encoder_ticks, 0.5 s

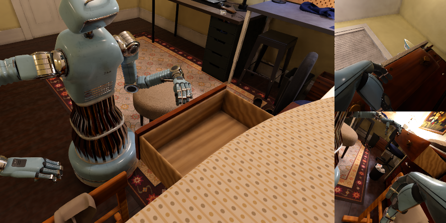R joints -39 78 28 108 136 -53 -94, 349 -381 619, 0 0 -100, 43 90 0, 55, tips 16 53 128, 24 125 128, 7 124 127, -11 125 122, -28 128 106. L joints 1 6 53 125 106 -78 -62, 425 268 734, 55 -39 -74, -61 43 -67, 108, tips 16 -23 126, 25 -155 127, 7 -155 127, -11 -156 122, -28 -156 103. Torso joints 150. Camera 999 -360 1393, -55 52 -65, 66 75 5
1608,2941,2370,3280,3597,1451,977,55,16,53,128,24,125,128,7,124,127,-11,125,122,-28,128,106,2063,2118,2656,3466,3251,1166,1339,108,16,-23,126,25,-155,127,7,-155,127,-11,-156,122,-28,-156,103,150

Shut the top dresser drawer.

1608,2941,2369,3279,3597,1451,977,55,16,53,128,24,125,128,6,125,127,-11,125,122,-27,128,106,2059,2151,2596,3454,3235,1246,1330,108,16,-23,126,25,-155,127,7,-155,127,-11,-156,122,-28,-156,103,150
